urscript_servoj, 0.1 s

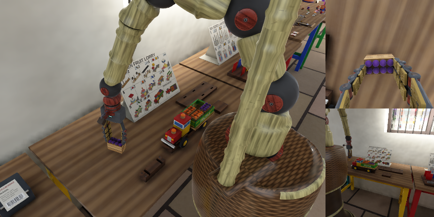R joints -33 30 40 87 0 22 88, 485 302 102, 1 0 -100, 81 58 1, 63. Torso joints 387. Base. Camera -237 570 871, 64 -46 -62, -55 -83 4
servoj([-0.5835, 0.5311, 0.6917, 1.5197, 0.0010, 0.3836, 1.5348])
rq_move(133)
set_torso([0.387])
set_base([0.000, 0.000, 0.0000])

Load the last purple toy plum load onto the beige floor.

servoj([-0.4753, 0.4655, 0.6973, 1.5771, 0.0062, 0.3880, 1.3085])
rq_move(149)
set_base([0.000, 0.000, 0.0003])
